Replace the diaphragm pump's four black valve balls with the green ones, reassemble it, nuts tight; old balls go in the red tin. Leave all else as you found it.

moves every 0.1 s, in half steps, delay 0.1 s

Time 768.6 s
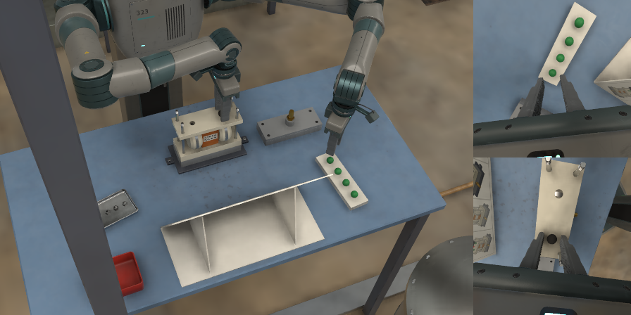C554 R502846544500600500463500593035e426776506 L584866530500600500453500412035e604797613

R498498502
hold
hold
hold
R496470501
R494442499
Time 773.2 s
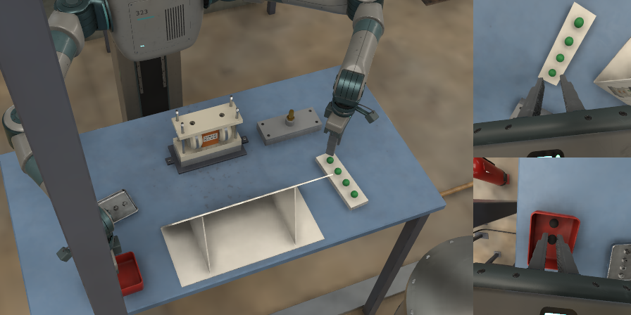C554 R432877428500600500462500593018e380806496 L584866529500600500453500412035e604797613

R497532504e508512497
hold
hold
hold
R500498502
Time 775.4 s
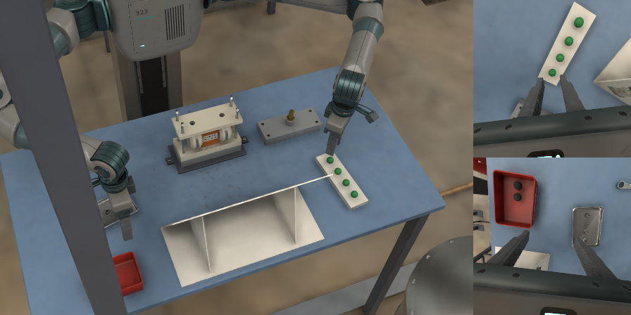C554 R441857465500600499462501593098e363795501 L584866530500600500453500412035e604797613

R565442624e533462497
R569442623e543458496
R572442621
R574442620
R576442618
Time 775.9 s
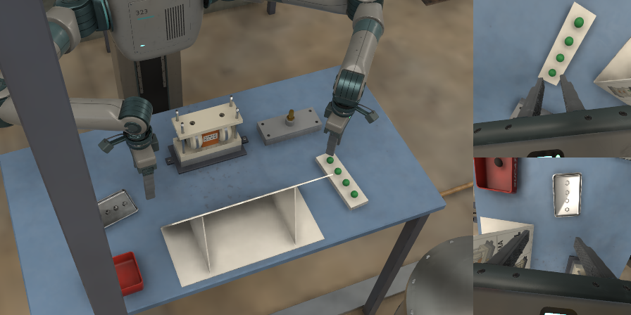C554 R453846487500600499462500593098e368788501 L584866530500600500453500412035e604797613

R578444618
R578444616500502498500
R578448616e590450505
R580452617e596448510
R582462617e603452513
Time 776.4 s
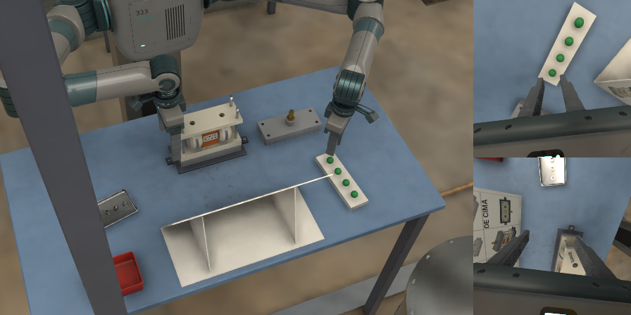C554 R469835510500600499463501593098e384779500 L584866530500600500453500412035e604797613

R586474617e611458516
R588486618
R581510609
R568546593
R547578567
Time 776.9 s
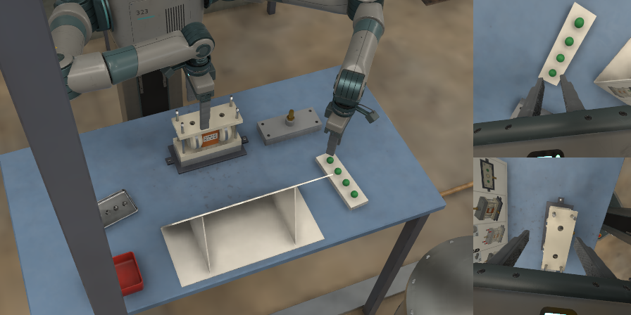C554 R487832533500600499463501593098e405770504 L584866530500600500453500412035e604797613

R525600538
R508598517
R499584504
R496558501
R498530502
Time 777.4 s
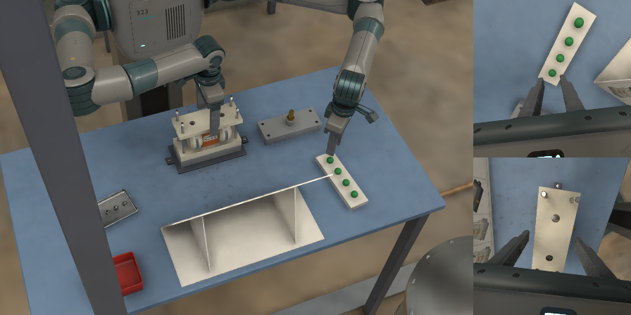C554 R492851540500600500463500593098e416778502 L584866529500600500453500412035e604797613

R498512502500500500500
hold
hold
hold
R498498502500500500460
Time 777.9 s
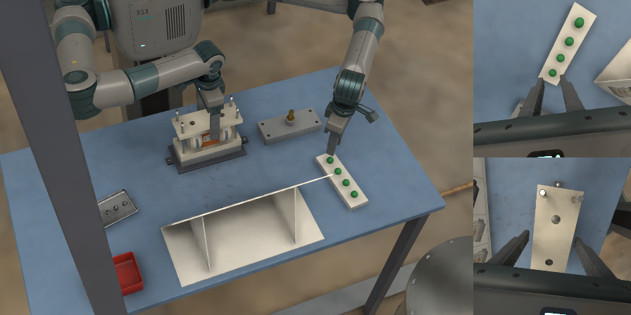C554 R492854540500600500463500593098e416781502 L584866530500600500453500412035e604797613

R498498502500500500460
R498498502500500500467
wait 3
R498482502 L498518500
R498464502 L498540500
R498438502e495464509 L498562500500502500500
